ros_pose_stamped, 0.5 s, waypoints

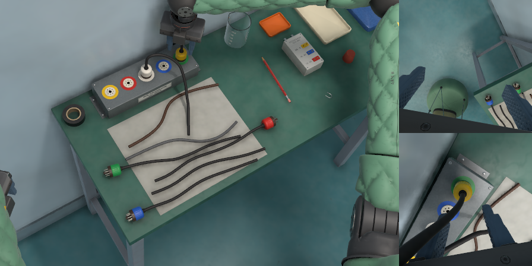R 643 -659 129, 0 0 -100, -100 0 0, 47. L 876 -33 318, 0 0 -100, 0 -100 0, 110. Camera 504 235 1424, 2 -45 -89, -97 -22 9
right_pose: {position: {x: 0.6433, y: -0.6587, z: 0.1292}, orientation: {x: 0.708, y: -0.706, z: -0.001, w: 0.001}}
right_gripper: {position: 0.0475}
left_pose: {position: {x: 0.8757, y: -0.0331, z: 0.3181}, orientation: {x: -1.000, y: -0.001, z: 0.001, w: 0.001}}
left_gripper: {position: 0.1100}

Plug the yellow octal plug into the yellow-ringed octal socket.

right_pose: {position: {x: 0.6437, y: -0.6790, z: 0.0752}, orientation: {x: 0.708, y: -0.706, z: -0.001, w: 0.001}}
left_pose: {position: {x: 0.8756, y: -0.0336, z: 0.3182}, orientation: {x: -1.000, y: -0.001, z: 0.001, w: 0.001}}
